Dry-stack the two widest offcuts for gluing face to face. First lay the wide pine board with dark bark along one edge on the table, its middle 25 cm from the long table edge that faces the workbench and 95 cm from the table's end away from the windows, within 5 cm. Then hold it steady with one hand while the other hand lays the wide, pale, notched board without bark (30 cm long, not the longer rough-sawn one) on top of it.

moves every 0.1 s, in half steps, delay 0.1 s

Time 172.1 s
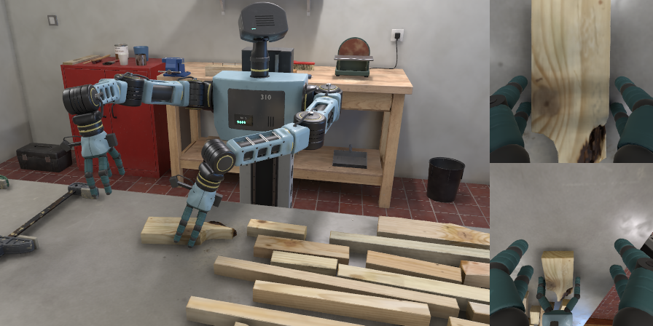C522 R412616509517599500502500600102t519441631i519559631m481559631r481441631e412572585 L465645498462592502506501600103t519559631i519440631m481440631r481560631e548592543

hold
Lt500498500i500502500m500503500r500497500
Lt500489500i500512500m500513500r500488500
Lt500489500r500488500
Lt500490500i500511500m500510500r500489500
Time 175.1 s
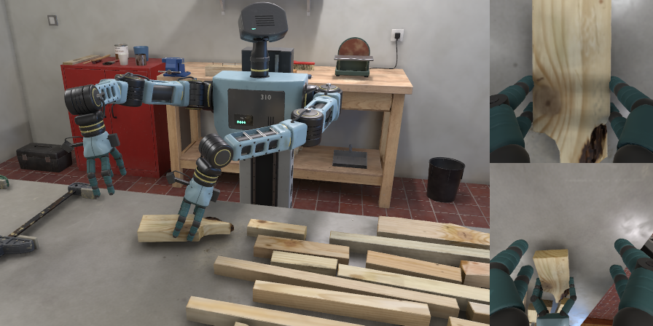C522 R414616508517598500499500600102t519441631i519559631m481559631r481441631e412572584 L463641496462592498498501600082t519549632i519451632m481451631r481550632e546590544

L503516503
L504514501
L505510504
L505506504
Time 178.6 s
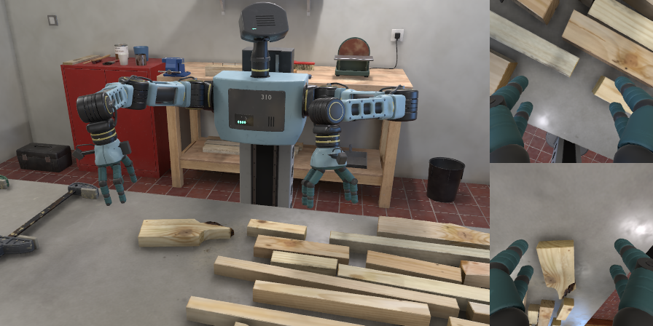C522 R423620504517599500499500600102t519441631i519559631m481559631r481441631e416574580 L559623494507597475404500472101t519559631i519441631m481441631r481559632e615578555

R556530477 L675500498507400503500
R554532478 L675502498507402503500e538508541
R549532481 L672504499505406504500
R543532485 L663510500505414504500
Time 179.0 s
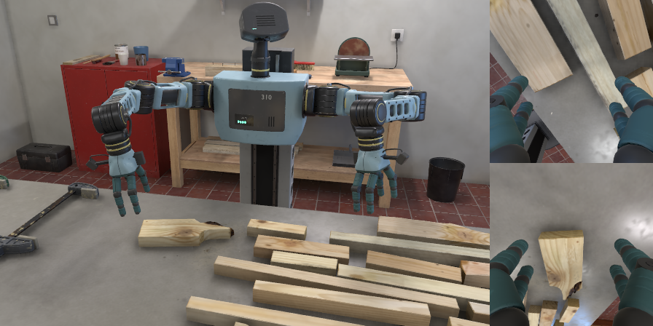C522 R432625500517599500499500600102t519441631i519559631m481559631r481441631e422576576 L588623494515598486434500425101t519559631i519441631m481441631r481559632e624580563

R537530489 L643522503504434501500
R529528492 L617534503502456501500
R522526494 L578546503
R516524498 L544550502
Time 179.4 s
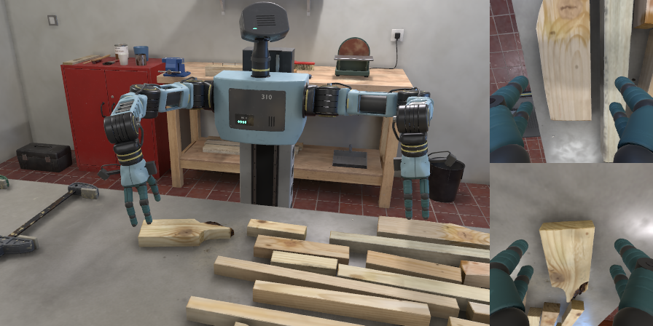C522 R439630497517599500499500600102t519441631i519559631m481559631r481441631e426579574 L612626493516599495469501405101t519559631i519441631m481441631r481559632e628582568

R511516500 L518538503
L506520502
L501506503
hold
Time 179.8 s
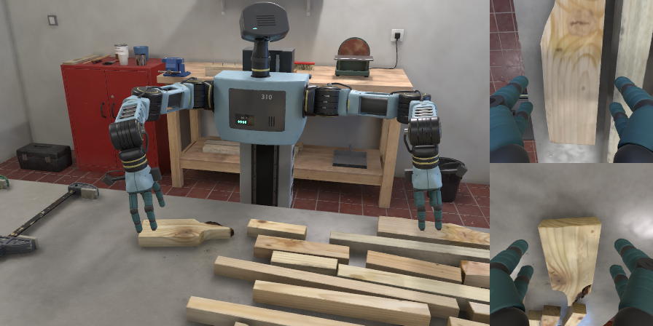C522 R441634496517599500499500600102t519441631i519559631m481559631r481441631e427580573 L618633493517598496473501404101t519559631i519441631m481441631r481559632e629584570

hold
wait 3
R494500504 L495498502
L493498502
hold
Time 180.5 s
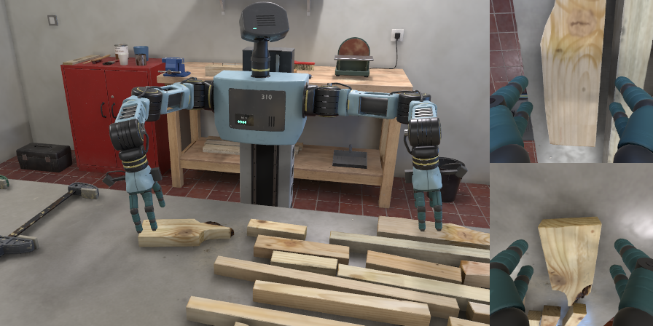C522 R441634496517598500499500600102t519441631i519559631m481559631r481441631e427580573 L618633493517598496473501404101t519559631i519441631m481441631r481559632e629584570

hold
hold
R497516503 L499510504498498493500
R495532502500498500500 L498522506498498488500
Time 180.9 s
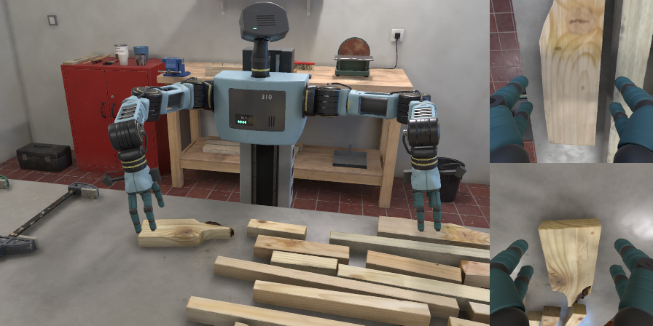C522 R441634496517598500499500600102t519441631i519559631m481559631r481441631e427581573 L617633493517598496473501404101t519559631i519441631m481441631r481559632e629584569

R495538502 L496528505497498486500
R497534501 L496530505496500488500
R499528502 L497528503497500490500
R500524504 L499526504
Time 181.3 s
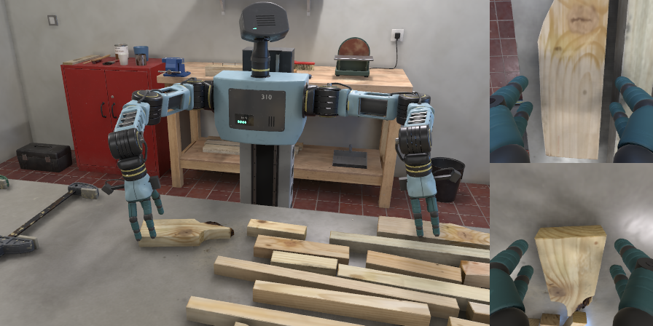C522 R440640495517598500499500600102t519441631i519559631m481559631r481441631e427583572 L617638494525597494474501403101t519559631i519441631m481441631r481559632e629585569

R500520504 L499524504
R499518504 L499522504
R499514504 L499520504
R499512504 L499518502
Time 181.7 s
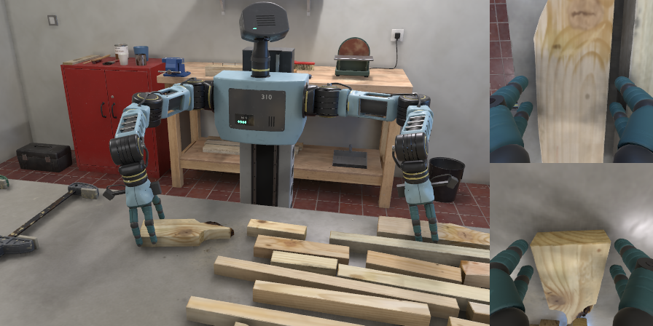C522 R440643495517599500499500600102t519441631i519559631m481559631r481441631e427585572 L617642494526596494474501403101t519559631i519441631m481441631r481559632e629586569

L499514502
L499510502
hold
hold
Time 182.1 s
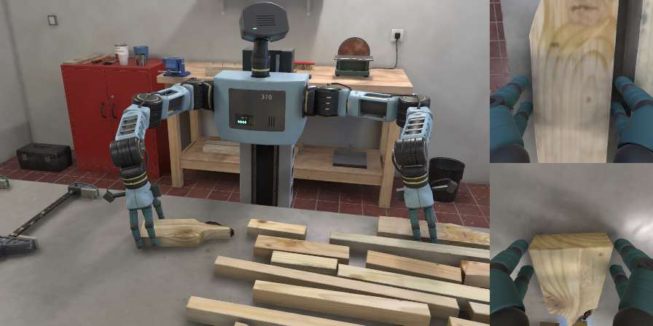C522 R440645495517599500499500600102t519441631i519559631m481559631r481441631e427586572 L617645494526596494474501403101t519559631i519441631m481441631r481559632e629586569

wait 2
Rt500512500i500489500m500489500r500511500 Lt500488500i500512500m500511499r500489499
Rt500505501i500494501m500494501r500506501 Lm500511499
Rt500513502i500480502m500480502r500520502 Lt500493500i500506500m500510500r500490500
Rt500499500i500497500m500497500r500503500 Lt500496501i500507501m500506501
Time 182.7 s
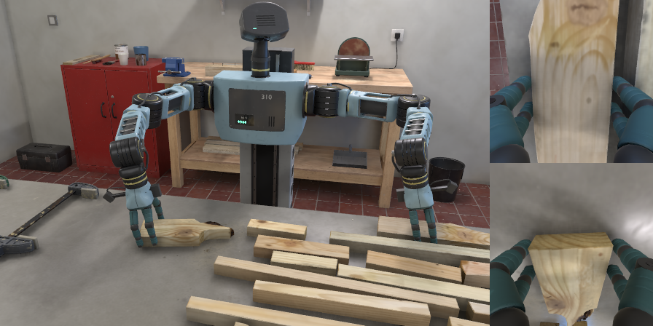C522 R440645495517599500499500600089t519448631i519553632m481553632r481447632e427586572 L617645494526596494474501403088t519552631i519448631m481447631r481553631e629586569

Ri500502499m500502499r500498499 Lt500485501i500525501m500524501r500478501
Rt500509500i500486500m500485500r500515500 Lt500474500i500541497m500540498r500462498
Rt500522500i500468498m500468498r500533498 Lt500470498i500545494m500545495r500456495
Rt500529498i500458494m500457494r500543494
R499502504t500527498 L499490504
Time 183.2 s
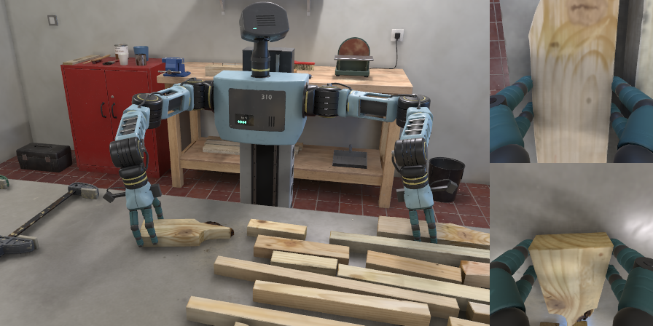C522 R440645495517599500499500600082t519451632i519548632m481549632r481451632e427586572 L617645494526596494474501403085t519550631i519449631m481449631r481551631e629586569

R499508504i500459494 L499476504m500543494r500458495
R500510504t500525498i500460494m500459494r500540494 L499454504t500472498i500543494m500543495
Rt500524499i500462495m500461495r500538495 L497432503
R498510506t500523499i500463496m500463496r500537496 L480418501498504499500t500473498i500542494m500542495r500459495
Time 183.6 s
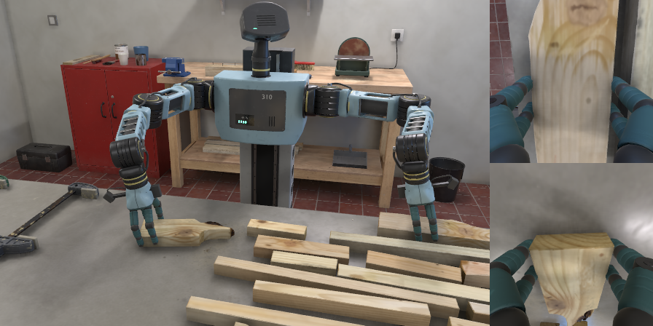C522 R440645495517598500499500600081t519452631i519548632m481549632r481451632e427586572 L618641494526596494474501403085t519550631i519449631m481449631r481551631e629586569

Rt500522499i500465496m500464496r500535496 L456414502498512499500e491476490
R497510503t500521499 L426426503500534500500i500541495m500541496r500460496
Rt500521500m500465497r500534497 L399448505501562498500
L379470506501586498500t500475499i500540496m500539496r500462497
